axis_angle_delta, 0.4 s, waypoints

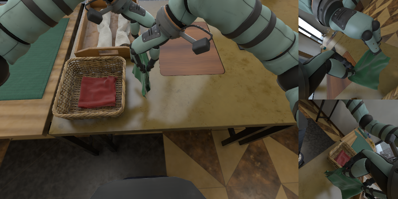R 465 -10 186, 0 0 -100, 1 100 0, 0, tips 11 31 105, 18 42 105, 3 43 105. L 553 -11 186, 0 0 -100, 1 100 0, 0, tips 14 -30 105, 19 -42 106, 4 -42 105. Base. Head -3 46. Camera 206 -5 484, 48 -4 -88, -5 -100 1

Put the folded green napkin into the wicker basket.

right position: 0.0 13.6 -7.0; rotation: -1.00 0.00 0.05 18.0; thumb: 0.2 1.7 -0.6; index: -0.1 -0.9 -0.4; middle: 0.1 -0.5 -0.3
left position: -0.1 13.7 -7.1; rotation: -1.00 0.00 0.04 17.8; thumb: 0.0 -1.7 -0.6; index: -0.2 1.0 -0.4; middle: 0.0 0.4 -0.2
base: 0.0 0.0 0.0
